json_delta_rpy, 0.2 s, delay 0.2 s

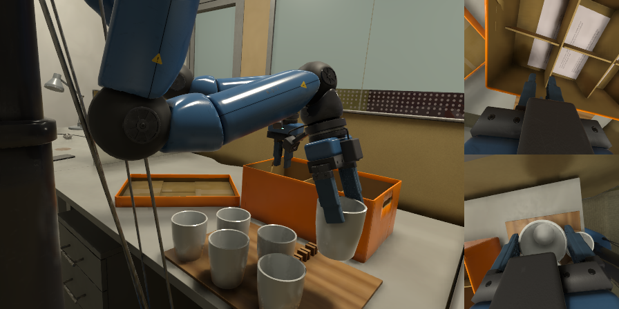R 285 -354 199, 0 -37 -93, -100 -1 0, 81. L 541 -61 182, 3 3 -100, 10 -99 -3, 22. Base. Camera -203 -524 387, 73 65 -21, 68 -74 5

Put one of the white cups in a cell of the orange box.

{"right": {"position": {"x": 41.1, "y": 7.7, "z": 14.0}, "rotation": {"roll": 0.0, "pitch": 0.0, "yaw": 6.4}, "grip": 0.76}, "left": {"position": {"x": -11.8, "y": 38.2, "z": 2.6}, "rotation": {"roll": 2.3, "pitch": -2.3, "yaw": 9.3}}}
